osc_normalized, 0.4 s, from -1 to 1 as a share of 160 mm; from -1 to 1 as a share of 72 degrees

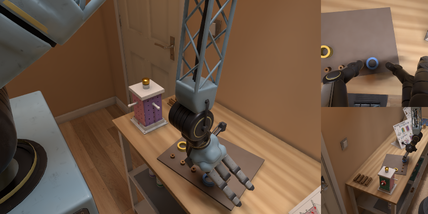R 548 -23 898, 37 -3 -93, 2 -100 4, 61, tips 0 -43 176, 30 122 159, 0 41 178, -30 124 157. Base. Camera 158 -308 1474, 46 68 -57, 81 -58 -3

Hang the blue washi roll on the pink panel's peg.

[-0.005, 0.021, -0.127, 0.003, -0.007, -0.007, 0.28, 0.000, 0.028, -0.003, 0.000, -0.015, 0.011, 0.000, -0.040, -0.007, 0.000, -0.006, 0.006, 0.000, 0.000, 0.000]
